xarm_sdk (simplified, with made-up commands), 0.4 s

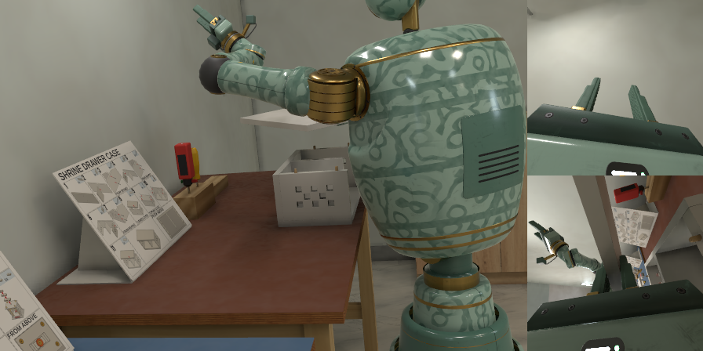R 623 -73 1066, 0 100 -3, 0 -3 -100, 17. L 704 233 1393, 67 37 65, 74 -45 -51, 50. Base. Camera -1016 1014 1297, 86 -47 -21, -49 -86 -11
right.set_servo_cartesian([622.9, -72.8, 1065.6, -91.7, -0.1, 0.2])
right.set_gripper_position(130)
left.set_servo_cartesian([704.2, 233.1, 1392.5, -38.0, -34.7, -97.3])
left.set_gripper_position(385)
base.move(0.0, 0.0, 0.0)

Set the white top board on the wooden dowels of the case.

right.set_servo_cartesian([622.3, -72.6, 1068.5, -90.3, 0.4, 0.2])
right.set_gripper_position(0)
left.set_servo_cartesian([705.3, 233.0, 1391.0, -38.6, -36.6, -97.5])
base.move(0.1, 0.2, 0.0)
